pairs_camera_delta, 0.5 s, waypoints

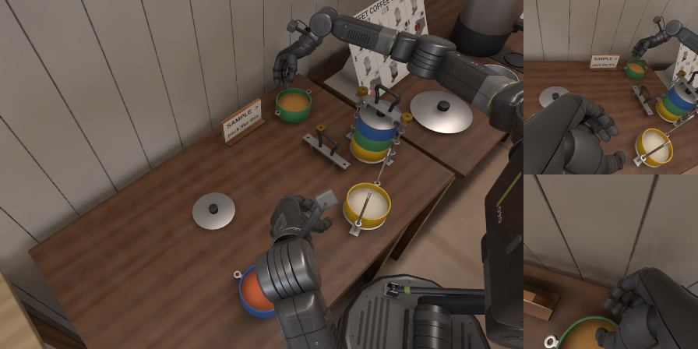R 69 -291 1203, -16 92 37, -62 -38 69, 26, tips 15 27 124, 21 67 125, 4 67 125, -12 68 122, -28 70 109. L 107 75 701, 67 8 74, 61 52 -60, 21, tips 15 -29 124, 21 -64 125, 4 -65 125, -13 -65 121, -28 -68 109. Base. Camera 883, -1 -59 -81

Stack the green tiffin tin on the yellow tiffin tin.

R: position x=+2 y=+20 z=+34 rotation rx=-0.2 ry=+1.9 rz=+2.4 grip=-1 thumb thumb_x=+0 thumb_y=+1 thumb_z=-1 index index_x=+0 index_y=-1 index_z=+1 middle middle_x=+0 middle_y=+0 middle_z=+0 ring ring_x=+0 ring_y=+0 ring_z=+0 little little_x=+0 little_y=+0 little_z=+0 | L: position x=+0 y=+1 z=+0 thumb thumb_x=+0 thumb_y=+1 thumb_z=+0 index index_x=-1 index_y=+0 index_z=+0 middle middle_x=+0 middle_y=+0 middle_z=+0 ring ring_x=-1 ring_y=+0 ring_z=+0 little little_x=+0 little_y=+0 little_z=+0 | base forward=+0 left=+0 turn_left=+0.0
